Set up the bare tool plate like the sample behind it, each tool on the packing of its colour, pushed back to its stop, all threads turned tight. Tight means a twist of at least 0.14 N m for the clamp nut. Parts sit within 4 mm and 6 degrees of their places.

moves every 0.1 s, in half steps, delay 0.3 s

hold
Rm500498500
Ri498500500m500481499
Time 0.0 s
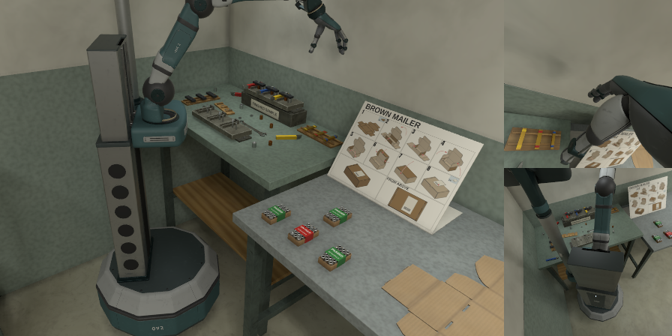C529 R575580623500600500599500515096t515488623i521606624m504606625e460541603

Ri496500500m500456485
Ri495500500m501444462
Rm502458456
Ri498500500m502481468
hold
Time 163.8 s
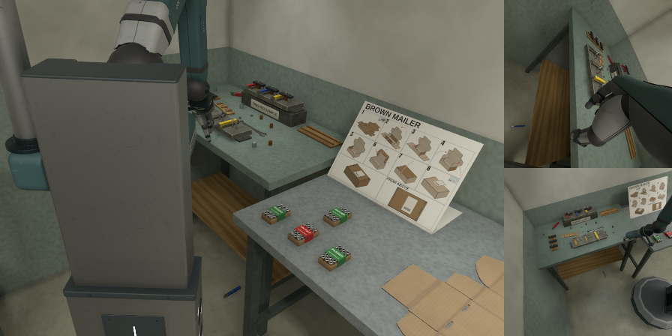C529 R471639556521598504496496600029t515516624i515578626m506543574e462501510

R500500500
hold
hold
R500502500
R500508500e500510500
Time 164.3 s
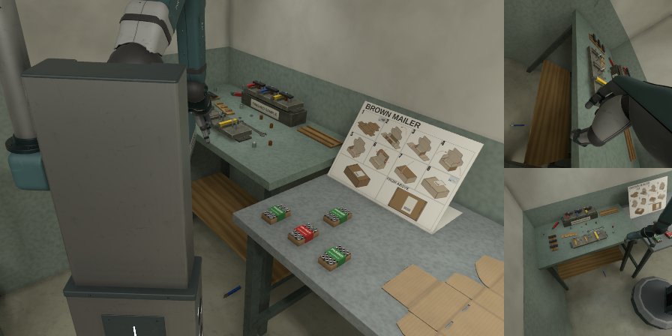C529 R470640555522597505494497600029t515516624i515578626m506543574e461501510

R500516500e500518500
R500524500e500524498
R500528500e500530498
R500534500e500534498
R500540500e500540500
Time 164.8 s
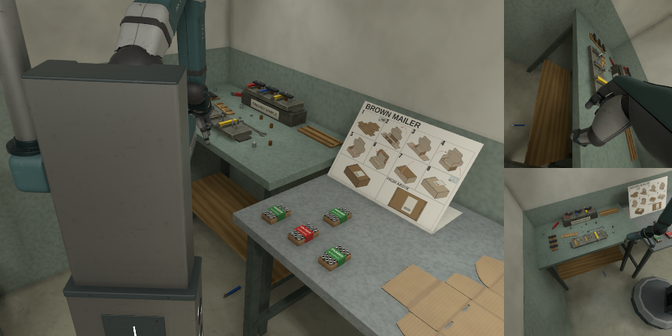C529 R470642555522597505494497600029t515516624i515578626m506543574e461503510

R500546500e500546504
R500552500e501550508
R500550500e502548506
R500542500e500542500
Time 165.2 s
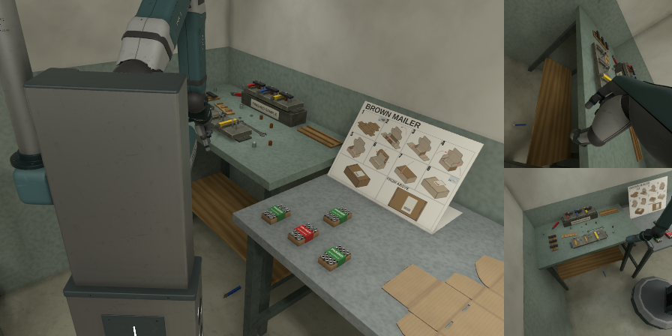C529 R470649555522597505494497600029t515516624i515578626m506543574e461511510

R500540500e500542500
R500542500e500542500
R500542500e500542500
R500538500e500538498
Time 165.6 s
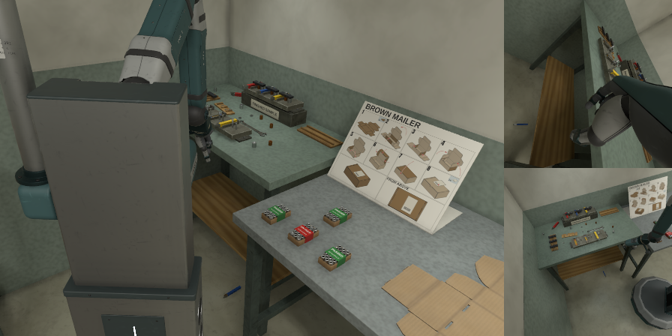C529 R470659555522597505494497600029t515516624i515578626m506543574e461521511

R500540498e500540500
R500540500e500540500
R500542500e500542502
R500538500e500538498
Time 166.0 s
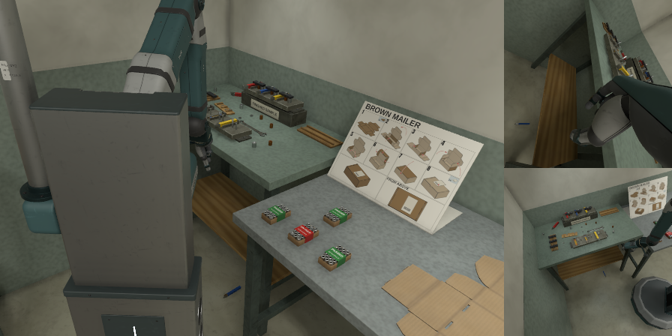C529 R470668555522597505494497600029t515516624i515578626m506543574e461530511

R500540500e500540498
R500544500e500544500
R500544500e500544500
R500540500e500542498
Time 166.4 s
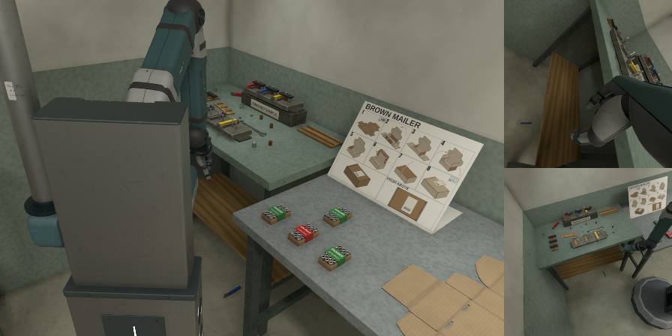C529 R470677555522597505494497600029t515516624i515578626m506543574e461539512

R500542500e500542500
R500542500e500544502
R500542500e500542502
R500540500e500540500
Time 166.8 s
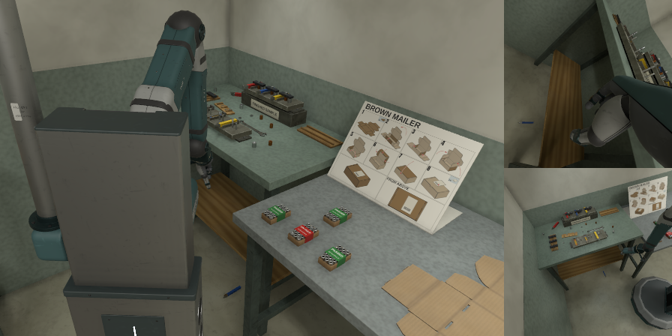C529 R470686555522597505494497600029t515516624i515578626m506543574e461548511

R500540500e500540498
R500542500e500542500
R500542500e500542500
R500540500e500540498
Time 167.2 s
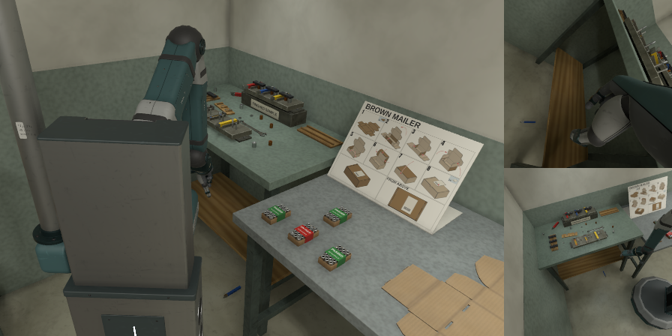C529 R470695555522597505494497600029t515516624i515578626m506543574e461557512

R500542500e500542500
R500540500e500540500
R500540500e500542500
R500542500e500542500
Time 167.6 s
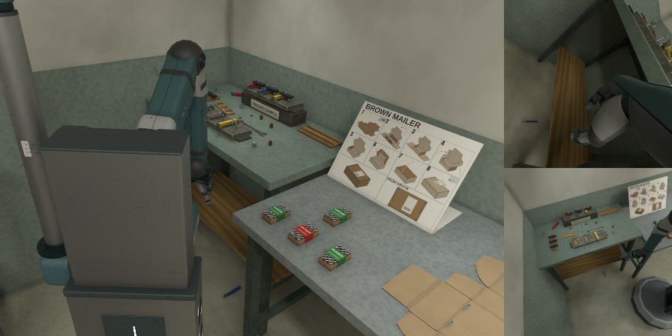C529 R470704555522597505494497600029t515516624i515578626m506543574e461566511

R500542500e500542500
R500542500e500542500
R500540500e500540498
R500540500e500542498
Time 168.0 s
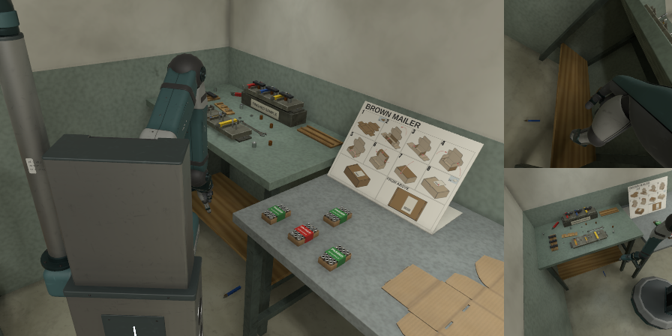C529 R470713555522597505494497600029t515516624i515578626m506543574e461575512

R500544500e500544500
R500544498e500544502
R500540500e500540500
R500540500e500540500
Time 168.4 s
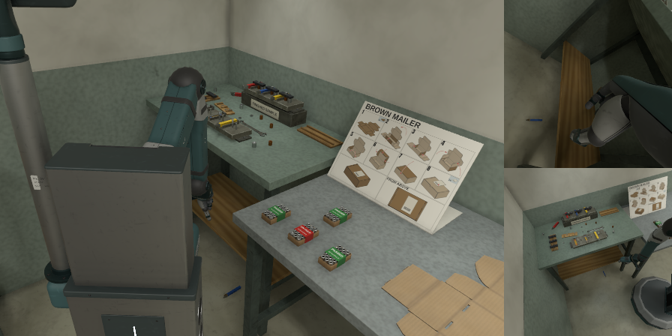C529 R470722555522597505494497600029t515516624i515578626m506543574e461584511

R500540500e500542500
R500538500e500538498
R500532500e498534494
R500526500e499526492
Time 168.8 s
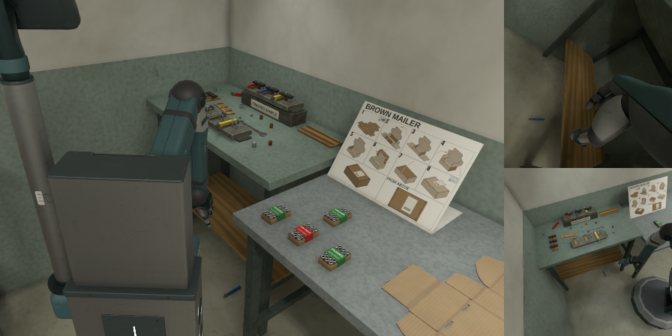C529 R470731555522597505494497600029t515516624i515578626m506543574e461593511

R500518500e498520496
R500512500e500512500
hold
hold
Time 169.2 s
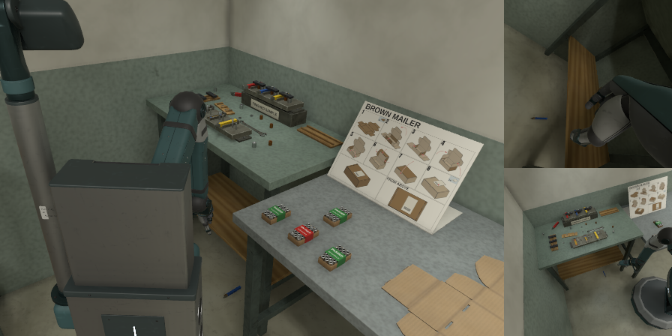C529 R470738555522597505494497600029t515516624i515578626m506543574e461600510

hold
R500502500
R500506500e500506500
R500512500e500514500
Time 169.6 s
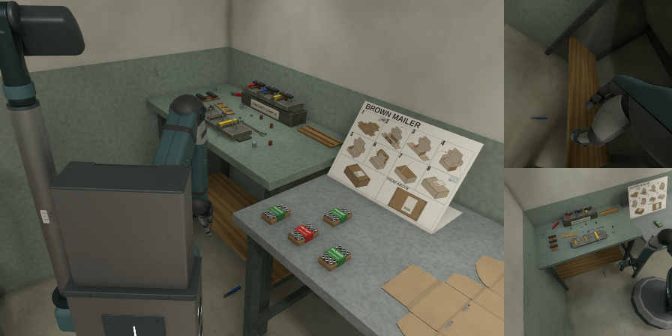C529 R470739555522597505494497600029t515516624i515578626m506543574e461601510

R500520500e500520500
R500526500e500528500
R500532500e500534498
R500538500e500540498
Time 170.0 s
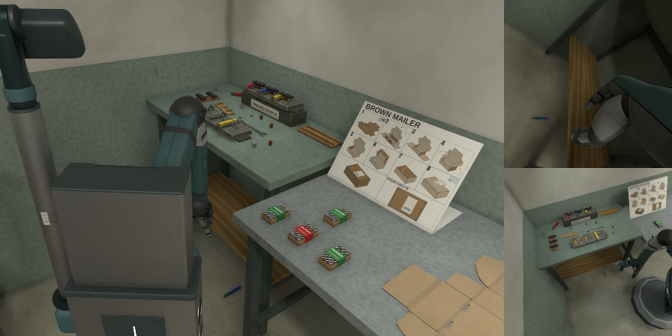C529 R470741555522597505494497600029t515516624i515578626m506543574e461603510

R500544500e500544502
R500552500e501550508
R500552500e501550508
R500546500e500546504
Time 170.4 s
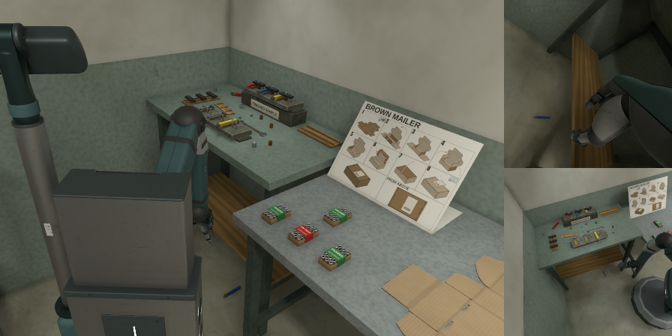C529 R470749555522597505494497600029t515516624i515578626m506543574e461609510

R500542500e500542500
R500540500e500540498
R500540500e500540498
R500542500e500542500
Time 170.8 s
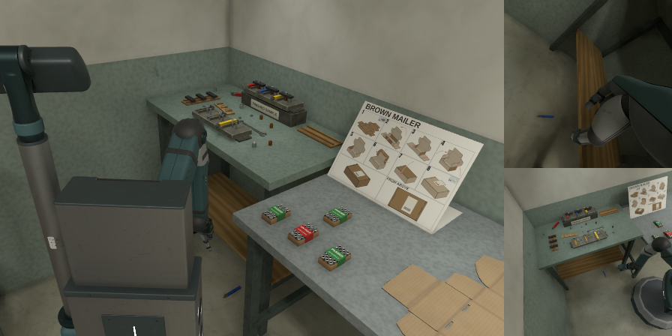C529 R470759555522597505494497600029t515516624i515578626m506543574e461620512

R500544500e500544502
R500542500e500542500
R500540500e500540500
R500540498e500540500
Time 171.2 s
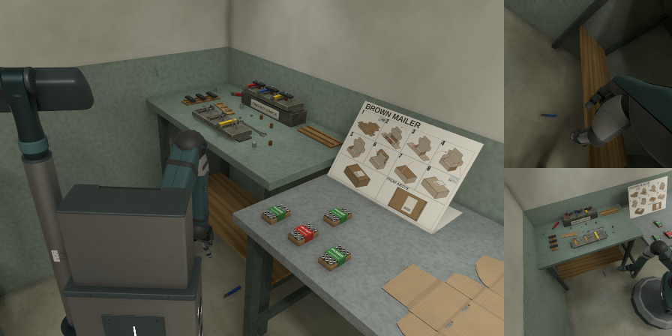C529 R470768555522597505494497600029t515516624i515578626m506543574e461629511

R500540500e500540500
R500540500e500540500
R500540500e500540500
R500538500e500540500
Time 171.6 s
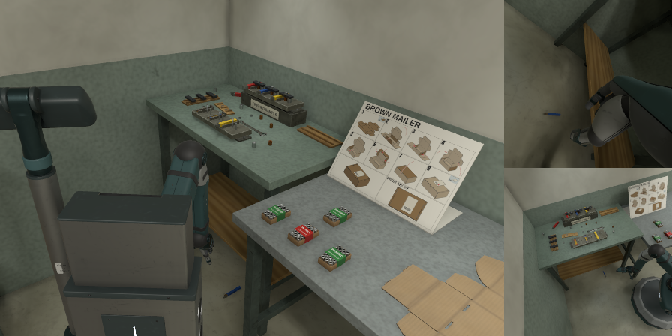C529 R470777555522597505494497600029t515516624i515578626m506543574e461638512

R500540500e500540500
R500540500e500540500
R500540500e500540500
R500538500e500540500
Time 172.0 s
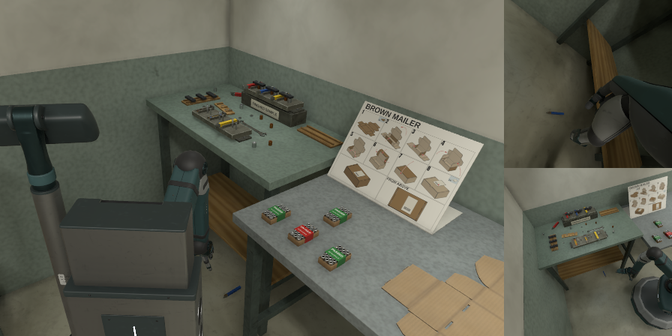C529 R470786555522597505494497600029t515516624i515578626m506543574e461646512

R500540500e500540500
R500540500e500540500
R500540500e500540500
R500538500e500538498
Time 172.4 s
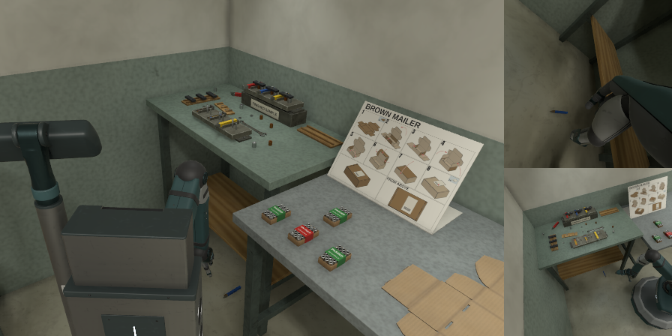C529 R470794555522597505494497600029t515516624i515578626m506543574e461655512

R500540500e500540500
R500540500e500540500
R500542500e500542500
R500542500e500542500
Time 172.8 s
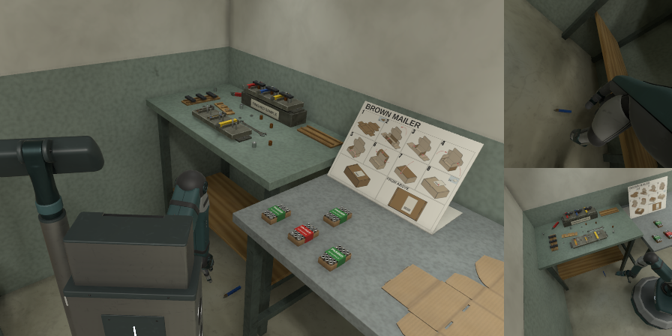C529 R470803555522597505494497600029t515516624i515578626m506543574e461663511

R500542500e500542500
R500540500e500540500
R500538500e500540500
R500536500e500538500
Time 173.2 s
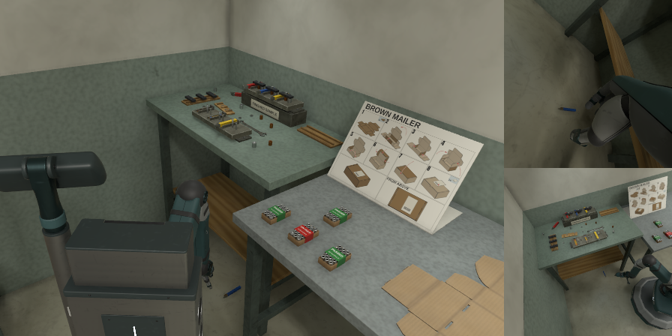C529 R470812555522597505494497600029t515516624i515578626m506543574e461672512

R500540500e500540500
R500542500e500542500
R500542500e500542500
R500540500e500540500
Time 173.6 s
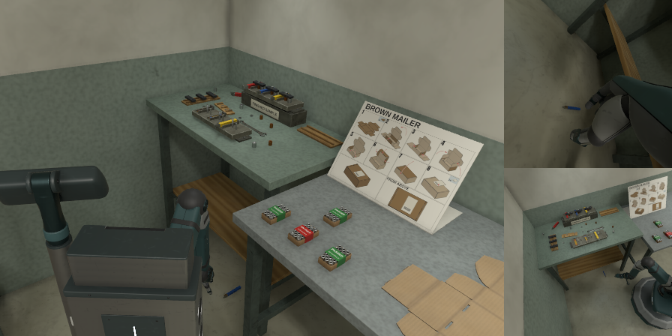C529 R470820555522597505494497600029t515516624i515578626m506543574e461681511

R498538500e500540500
R498536500e498536498
R500530500e498532494
R500524500e499526492
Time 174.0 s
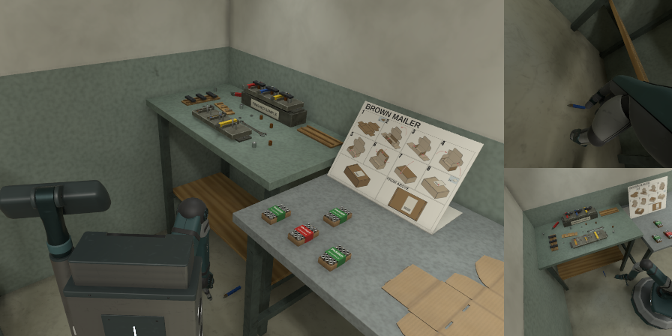C529 R470829555522597505494497600029t515516624i515578626m506543574e461690511

R500516500e498518494
R500510500
hold
hold
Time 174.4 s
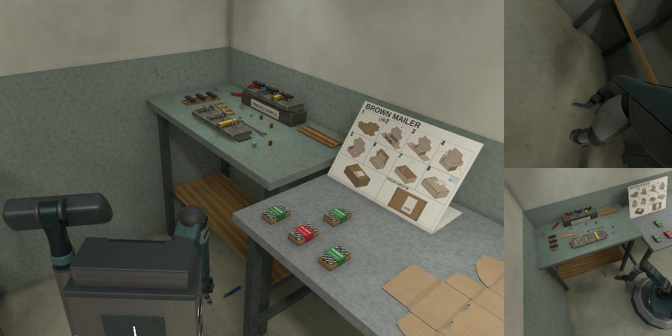C529 R470835555522597505494497600029t515516624i515578626m506543574e461696510

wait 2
Rt509505501i500508500m500500504
Rt537523495i502526497m499505524
Rt552546480i506547486m497543550
Rt543563463i508553475m494596533
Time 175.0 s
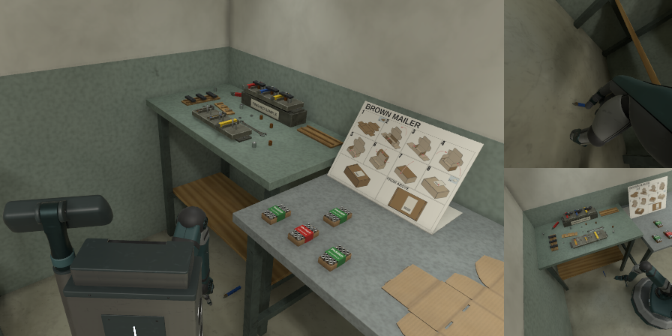C529 R470836555522597505494497600029t515516624i515578626m506543574e461698510

Rt508567454i509539476m498601504
Rt489548465i507519484m503569478
Rt492520483i504505495m504516490
Rt496504497i499494506
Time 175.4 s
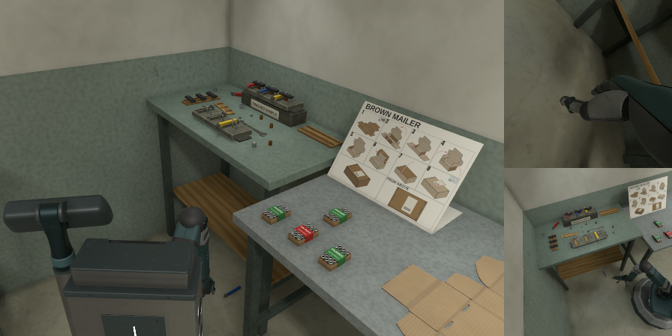C529 R470836555522597505494497600032t568556609i520622614m501583625e461698510

Rt498488509i492467524m500465518
Rt489476514i491434528m500419505
Rt477463510i494424518m501407472
Rt466456497i497442504m502434453
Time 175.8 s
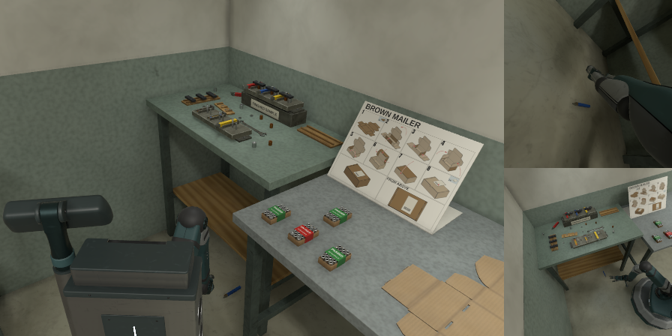C529 R470836555522597505494497600027t562600575i526640601m504645610e461698510

Rt472466492i500471497
Rt484482493i500489498
Rt494493497i500496499
Rt497496499i500495499m501500496
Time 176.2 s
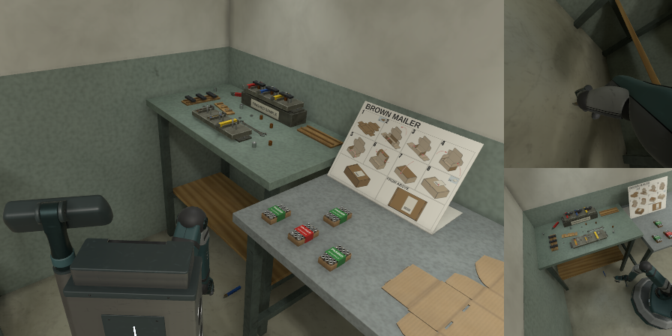C529 R470836555522597505494497600000t539566588i517563628m505548593e461698510

R504504506502502500500t498497499i500495499
R509510517506504500500m500500497
R518522531510508503500
R525532546514510503500
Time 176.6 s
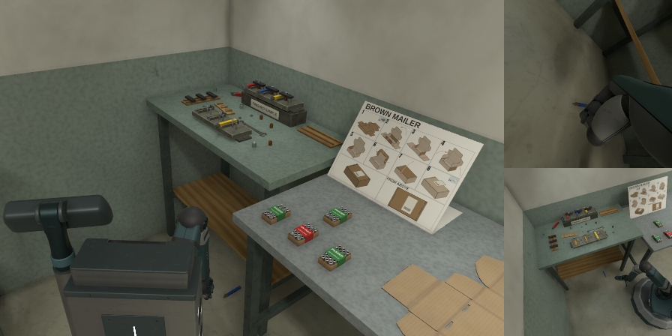C529 R470836555522597505494497600000t523546581i517552626m506543577e461698510

R534542560520514503500
R540550571524516505500
R543554577526516506500
R543554579526516506500
